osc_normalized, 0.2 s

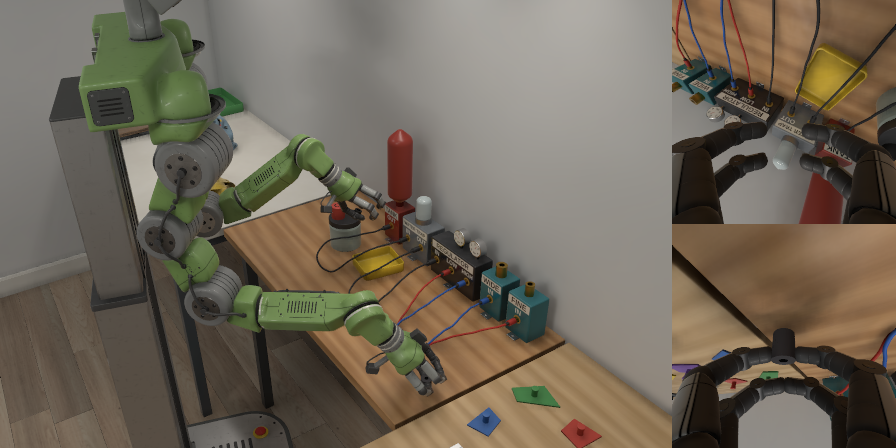R 502 -351 45, 61 -8 -79, 13 99 0, 17, tips 19 -17 131, 18 17 130, -18 6 130, -18 -6 131. L 513 120 192, 64 -11 -76, -34 84 -41, 33, tips 18 25 131, 18 -24 131, -18 -25 131, -18 25 131. Base. Camera 68 -1335 1061, 20 84 -51, 97 -26 -5

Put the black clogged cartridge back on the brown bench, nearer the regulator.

[0.003, 0.001, 0.087, 0.000, 0.000, 0.000, 0.96, 0.000, 0.000, 0.000, 0.000, 0.000, 0.000, 0.000, 0.000, 0.000, 0.000, 0.000, 0.000, 0.000, 0.000, 0.000, 0.000, 0.000, 0.000, 0.47, 0.000, 0.000, 0.000, 0.000, 0.000, 0.000, 0.000, 0.000, 0.000, 0.000, 0.000, 0.000, 0.000, 0.000, 0.000]
